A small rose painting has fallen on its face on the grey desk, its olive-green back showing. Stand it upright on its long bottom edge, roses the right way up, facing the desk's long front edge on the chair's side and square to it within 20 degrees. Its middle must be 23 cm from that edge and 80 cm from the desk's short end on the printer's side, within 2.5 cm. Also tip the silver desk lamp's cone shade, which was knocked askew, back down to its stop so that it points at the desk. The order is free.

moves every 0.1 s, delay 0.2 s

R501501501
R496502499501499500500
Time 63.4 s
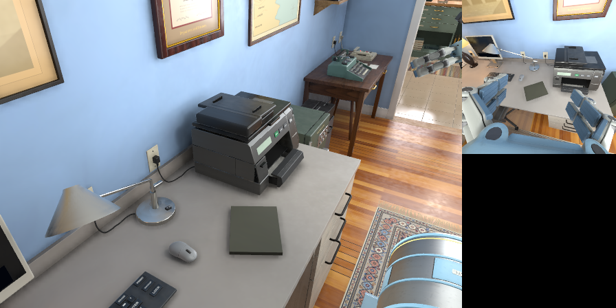C532 R629580487416549523541530586120

R488503495502498499492
R476504489505497497500
R465505484507496496493
R456506479509495496500
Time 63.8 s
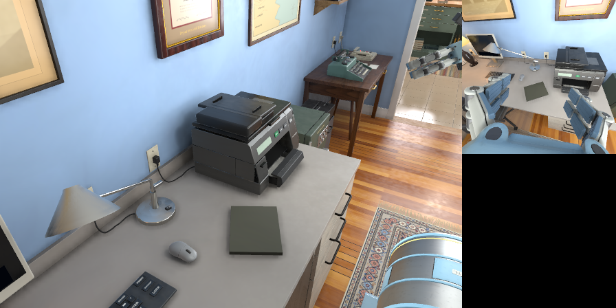C532 R625580485416550522540528587112

R452507477510494496493
R451507475510493495500
R451507476510493495494
R450507476511494495500
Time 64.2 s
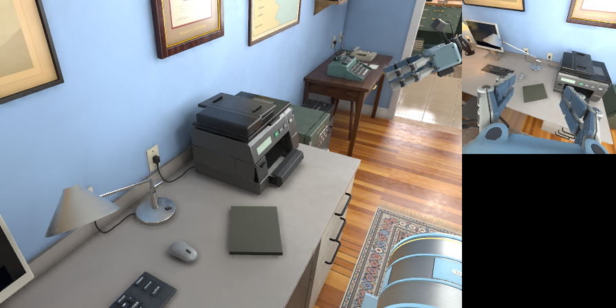C532 R606583476418552523534514593099

R450507475511494496494
R451506476510493496500
R452506477510493496500
R452506477510494496494
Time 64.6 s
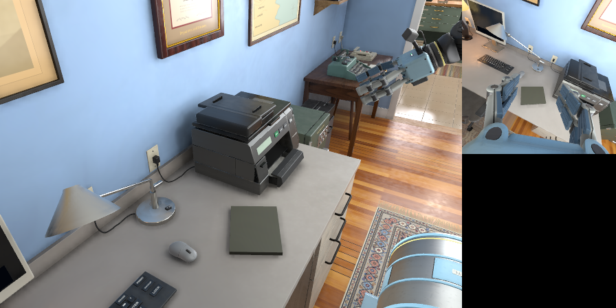C532 R585585465420555524526497596086

R452506477510494496500
R452506478510493496494
R452506477510493496500
R452506477509493496494
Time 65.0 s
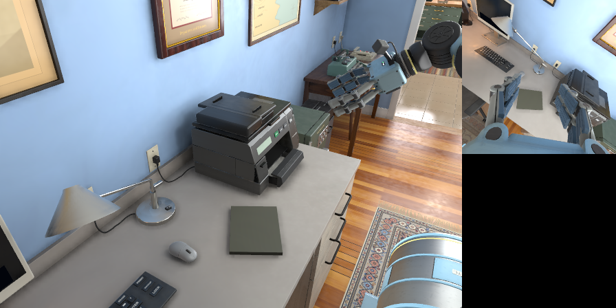C532 R565588456422557525517481597078

R451506477509493496500
R449507477510493496494
R449507476510493496500
R449506476510493496494
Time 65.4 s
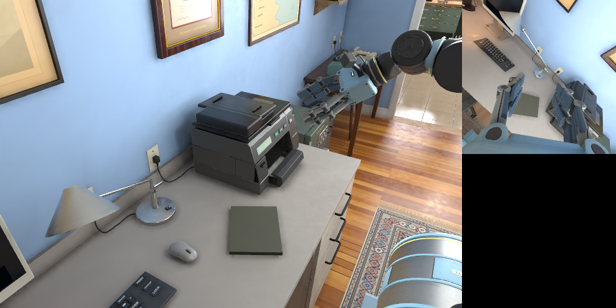C532 R544590445424559526506467594065

R449506476510492495500
R448506476510492495494
R448507477510493496500
R448507476510493496494
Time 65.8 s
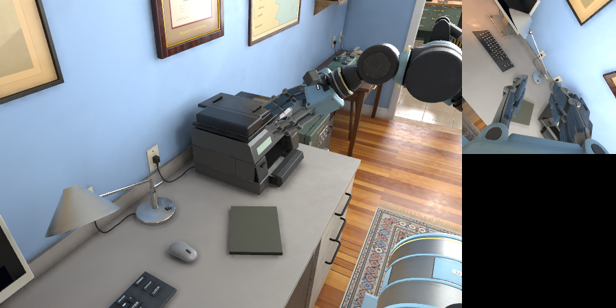C532 R523593435426561528495453588052

R448507476510493495500
R448507477510493495494
R448507477510493496500
R449506476509493496494
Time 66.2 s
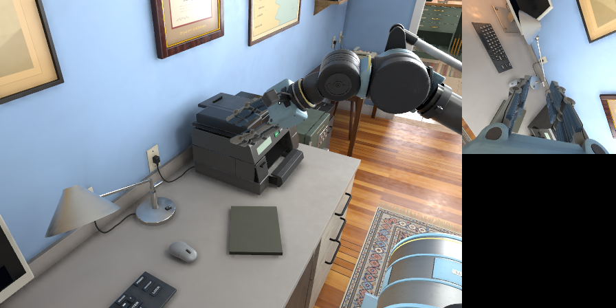C532 R501595424428562531483441579039

R449506476509493495500
R449507477510493495494
R449507477510493495500
R449506476510493496494
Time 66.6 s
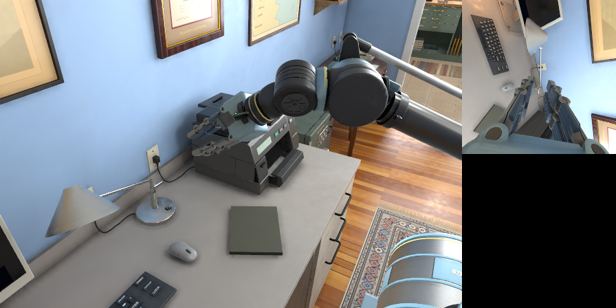C532 R480598414429563533471432568026

R449507476510493496500
R449507476510493495494
R449507477510493495500
R449507477510494496500
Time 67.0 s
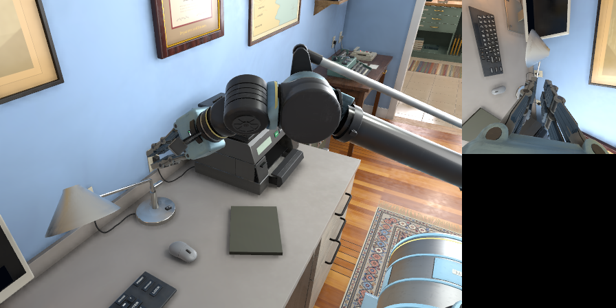C532 R458601403430562536460425554013

R449507477510494496500
R449511481509494496491
R451519490508494497500
R455528502506496498500
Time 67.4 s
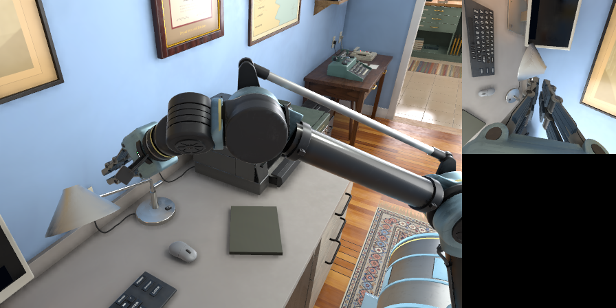C532 R437603393432562538451422539006

R462534511
R471533515
R481525514
R488516510
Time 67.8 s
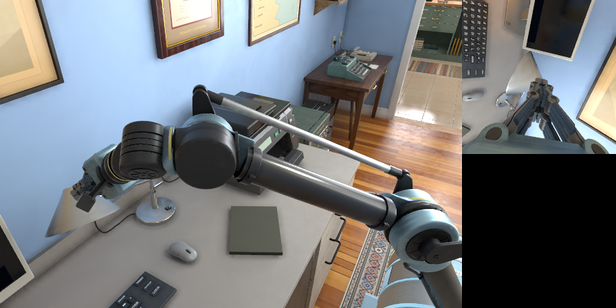C532 R419615394432562540447421531000

R495508505
hold
hold
hold
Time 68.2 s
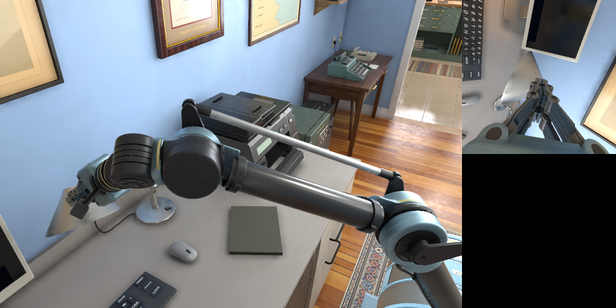C532 R414621397432561540447421531000

hold
hold
R501500502
R501501503
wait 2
R501500501
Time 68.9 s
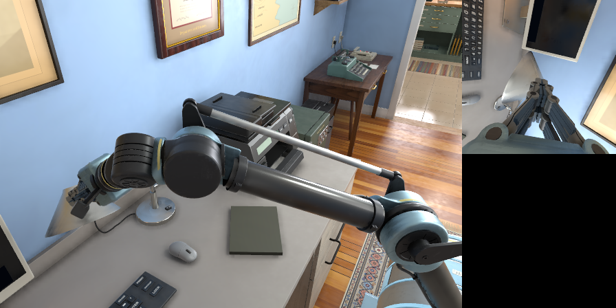C532 R415621397432561540447421531000

hold
R500504502
R499509503
R499516505
R499521505
R501524501500500499500
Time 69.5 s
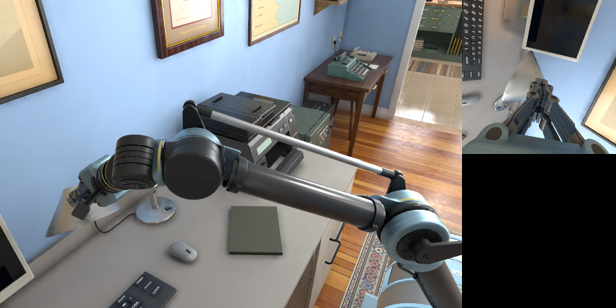C532 R414623397432561540447421531000

R505525495
R507525492
R506525493
R505526494
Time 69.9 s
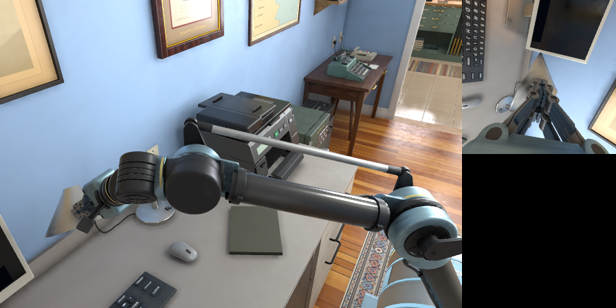C532 R415632397432561540447421531000

R504526496
R503526497
R502525498
R501521500
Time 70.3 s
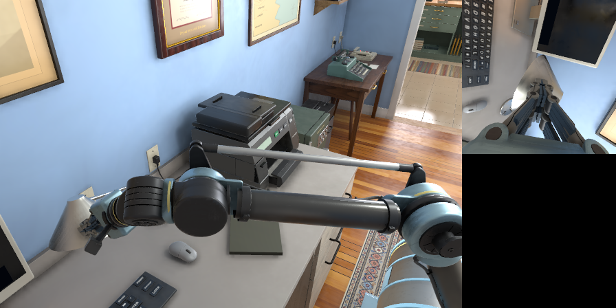C532 R417642394432561540447421530000

R501516501
R501511501
R500508501
R500505501
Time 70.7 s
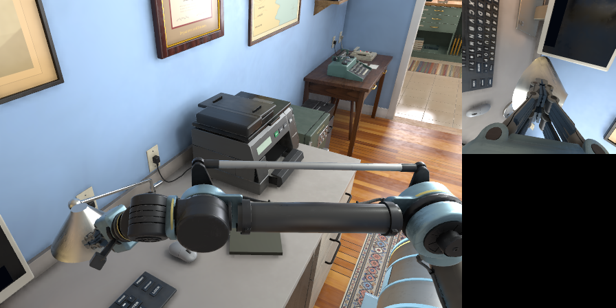C532 R418651393432561540447421531000

hold
hold
hold
R500502501
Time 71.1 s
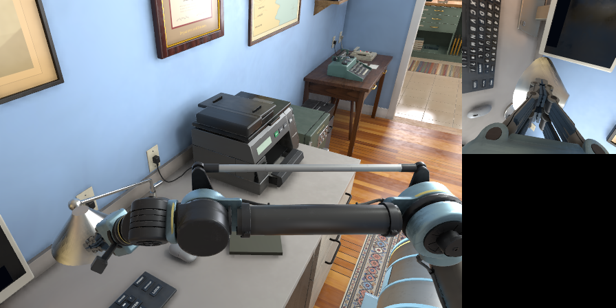C532 R418653393432562540446421531000

R500504501
R500505501
R501506501500499501500
R501506501
R501506501
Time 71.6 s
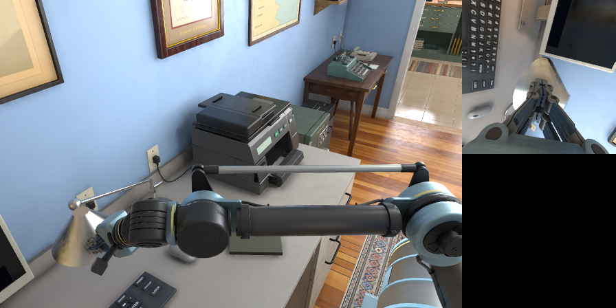C532 R418654393432562540446421531000

R500505501
R500500501
hold
hold
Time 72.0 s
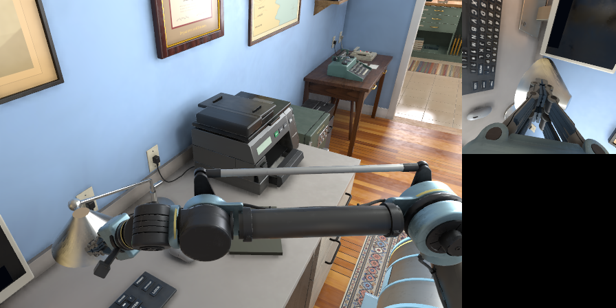C532 R418656393431561539447421530000

hold
R500500501
hold
R502499498
R507497492
R514494482
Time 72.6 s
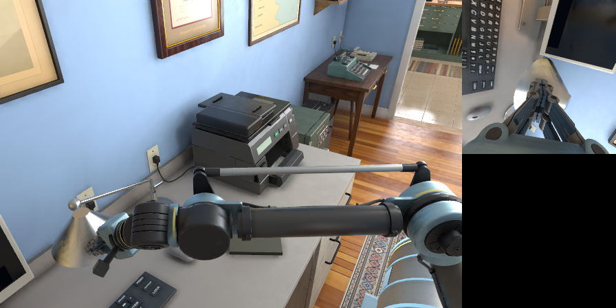C532 R418656393431561539447421530000

R522490471
R531492473499500499500
R539501490
R542511512499499498500
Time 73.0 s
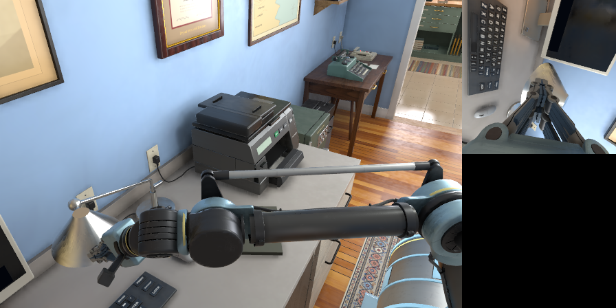C532 R424652384431561539447421530000

R538519530499499498500
R533523541498499498500
R532525544498499497500
R533524543498499497500
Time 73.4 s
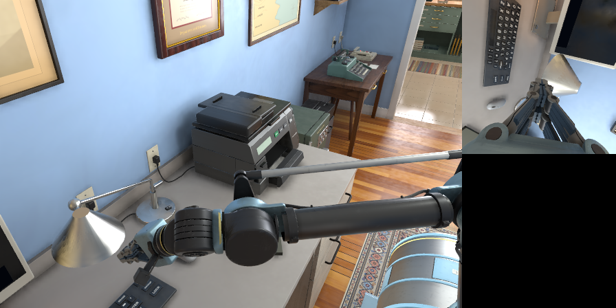C532 R440657390432563538445422531000

R532524542499499497500
R531524543499499497500
R531525543499499497500
R532524543499499497500
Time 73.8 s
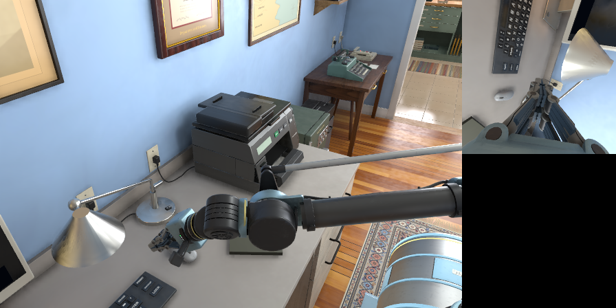C532 R453667408433566535442425531000

R532524543
R532524543499500497500
R532525543499499497500
R532524543499499497500
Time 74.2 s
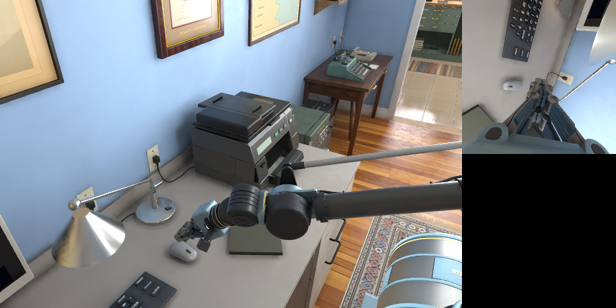C532 R466677425434568533439427531000

R531524542499499497500
R531524542499500497500
R532525543499500497500
R532525543499499498500
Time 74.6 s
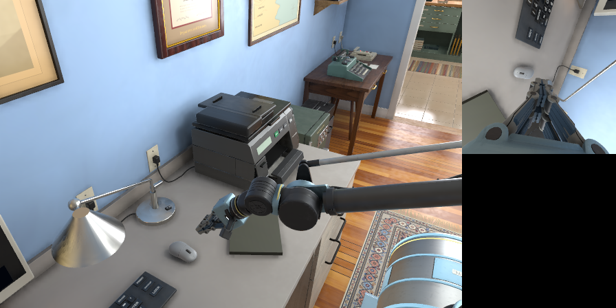C532 R479687443436571531436429530000

R532524543499499498500
R532524543499499497500
R532524543499500497500
R531525543499500497500
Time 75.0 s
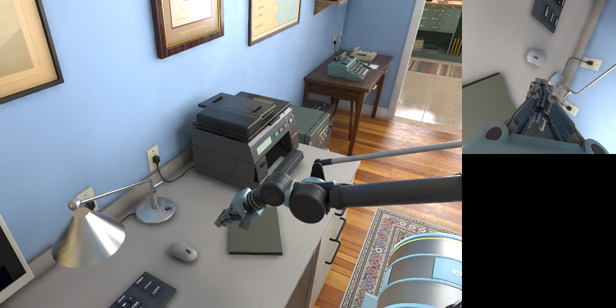C532 R492697460437573528434431530000

R531525542499499497500
R531526542499499497500
R530529540499500497500
R526535535499500498500
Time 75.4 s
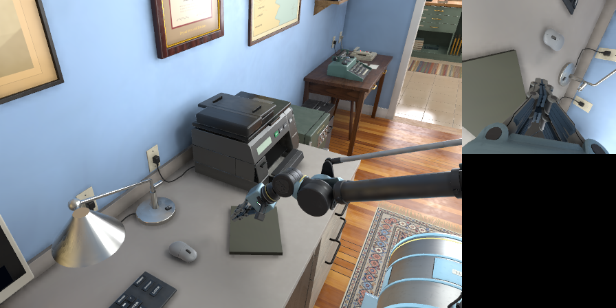C532 R505707478439575526431434530000

R519541526
R513541518
R509532512
R506520507
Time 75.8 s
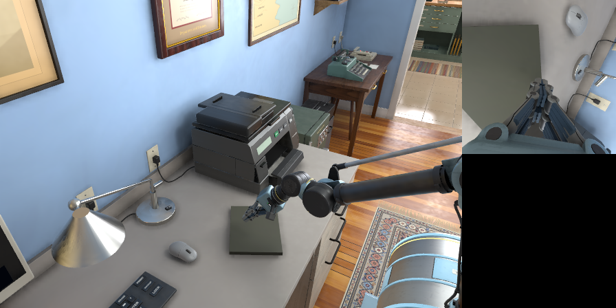C532 R515722491440576525430435531000

hold
R501503501500500499500
R500501501
hold
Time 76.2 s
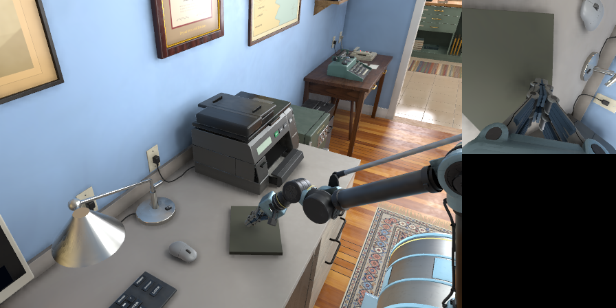C532 R517729493440576525430435531000

hold
hold
R500501500
hold
hold
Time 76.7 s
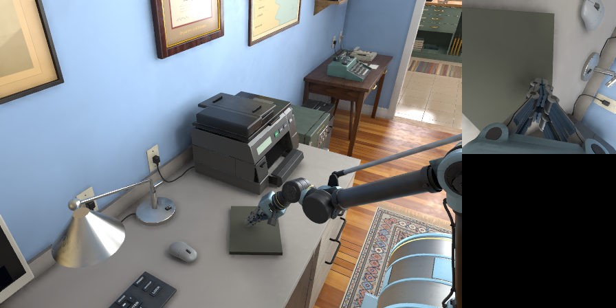C532 R516729493441577525430436530000

hold
R501503501
R501505501
R500506502
R500506502
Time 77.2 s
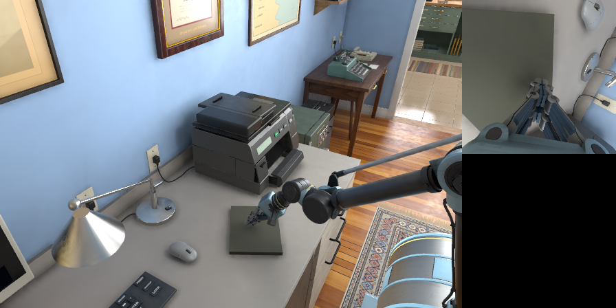C532 R516729493441577525430436530000

R500507502
R501507502
R501507502
R501507501
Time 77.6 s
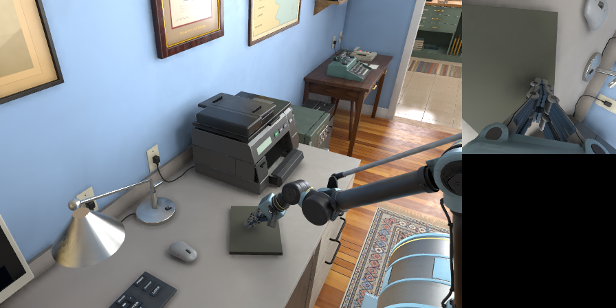C532 R516732493441577525430436530000

R500507500
R500507501
R500500501
hold
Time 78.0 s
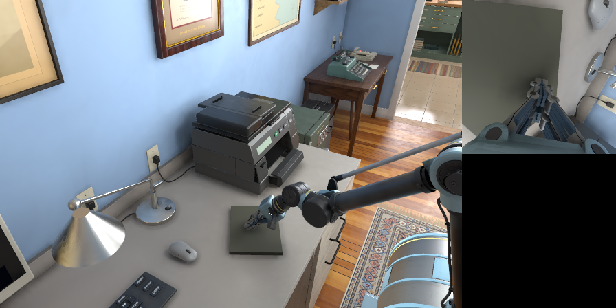C532 R517734493441577525430436530000

hold
R500502501
hold
hold
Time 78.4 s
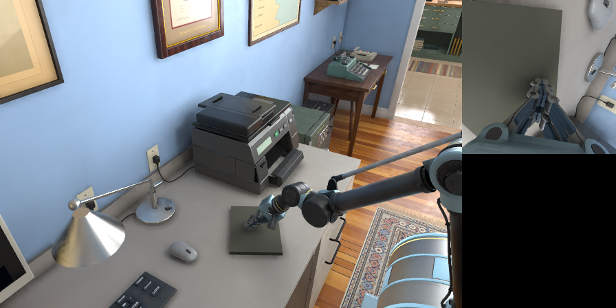C532 R516734493441577525430436530000

R500503501
R500506501
hold
hold
R505505499
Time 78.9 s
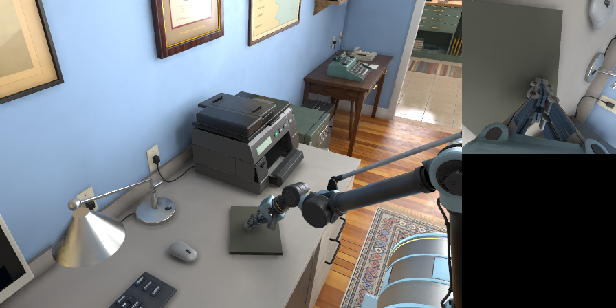C532 R517734493441577525430436530000

R512505498
R520505495
R523505494
R525505493
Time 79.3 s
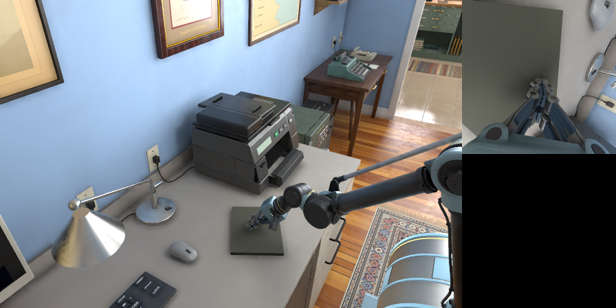C532 R519734493441576525430435530000

R526505494500500499500
R526505494
R526505493
R526505494
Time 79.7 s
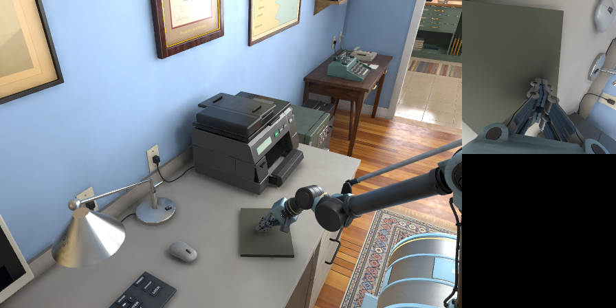C532 R529734490441576526430435530000

R527505494
R526505494
R526505493
R526505493
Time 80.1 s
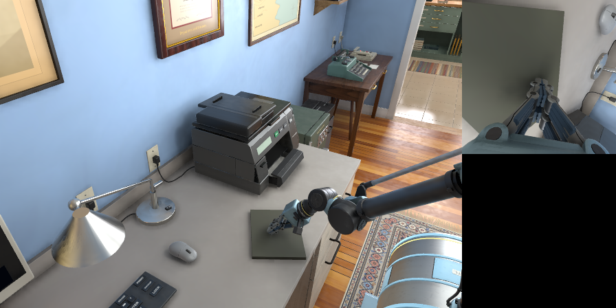C532 R539734487441576525430435530000

R527505493
R526505494
R526505493
R526505494
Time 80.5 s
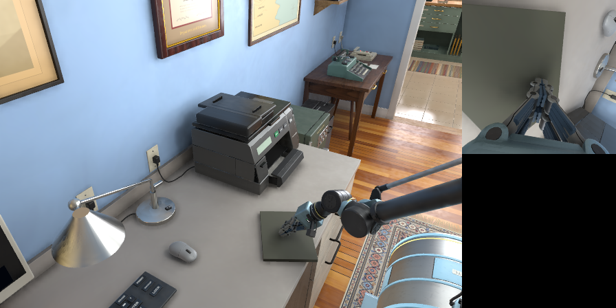C532 R550734484441576525430435530000

R526505493
R526505494
R525505493
R521505495
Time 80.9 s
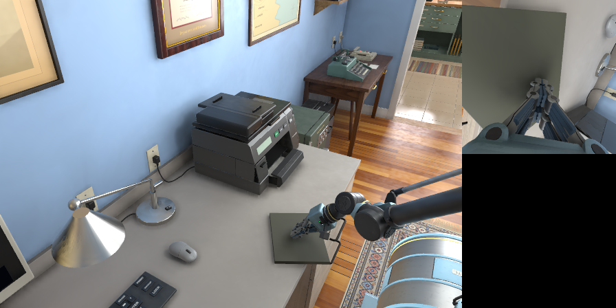C532 R561734482441576525430435530000

R516505496
R508505499
R503505500
hold
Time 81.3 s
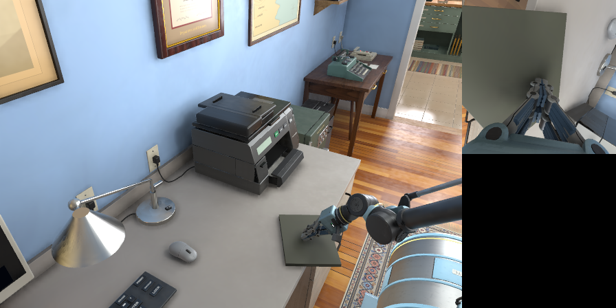C532 R569734479440576526430435530000

hold
R503496501
R508487500500499499510
R517479500501496503500
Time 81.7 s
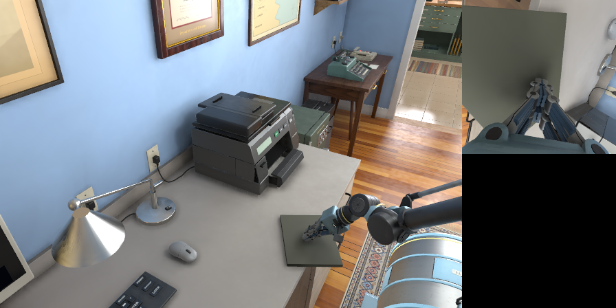C532 R570734479441576525430435530000

R525478501502493508523
R531486501502491512500
R533494500503489515513
R533498501503488516500
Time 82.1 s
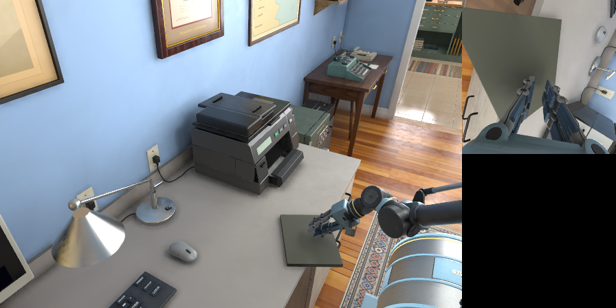C532 R578725479434572522433430524023

R533499501503487515516
R533499501503487515500
R532501501503488515511
R526514501503489513500
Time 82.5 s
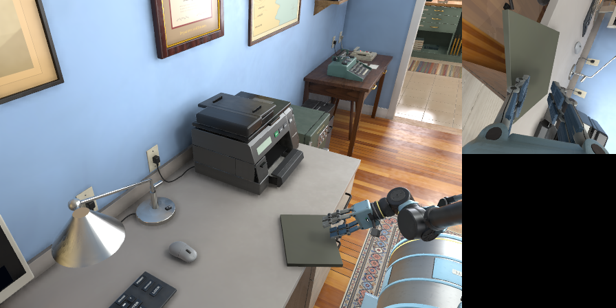C532 R592724479417554512447416510050

R518526501502491510500
R509530501
R502525501
R499515500
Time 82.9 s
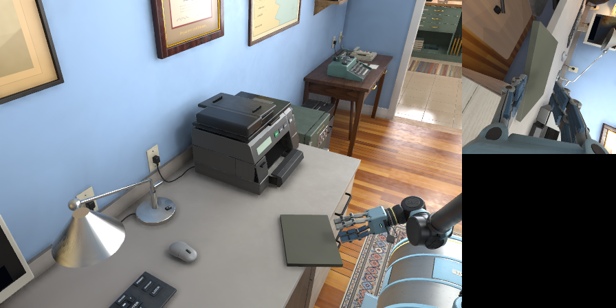C532 R601730478408539503461408501058

R500506501500499500500
hold
hold
R495504501
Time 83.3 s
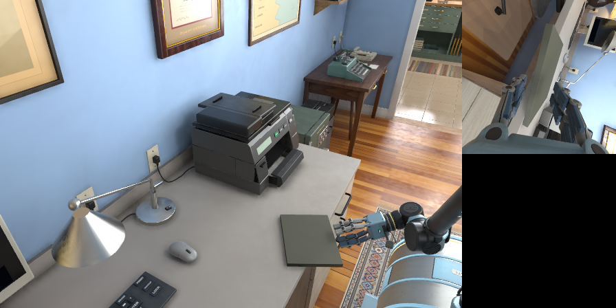C532 R601735478408538502462408500058

R489506501
R481509501
R476510501499501500491
R477505501
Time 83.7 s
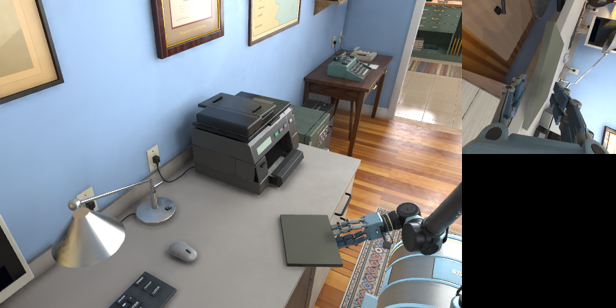C532 R598736479408538501462408500058

R483496501500500500476
R490486500500500500500
R495479500500500501466
R496476500
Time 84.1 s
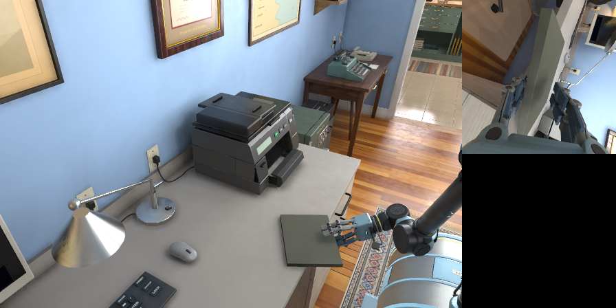C532 R589736479408539502461408501057

R496478501500500501489
R496483501
R497488501500501500491
R498493501500501500482
